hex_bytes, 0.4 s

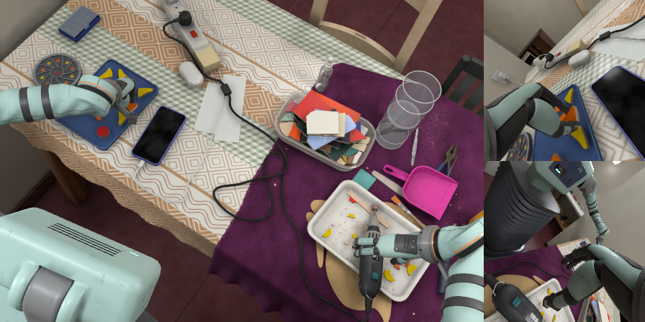R 324 983 283, -9 99 9, -97 -11 21, 61, tips 12 3 105, 18 76 105, 3 76 105. L -199 1106 679, 1 100 0, -27 0 -96, 7, tips 12 -24 105, 13 -52 106, 6 -37 57. Base. Camera 1155, 6 90 44, 100 -7 0

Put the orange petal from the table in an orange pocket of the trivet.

8008008008008008003CF80080080080080080080080080033F70481E8007F38CFFFF800800800800800800800800800800800800
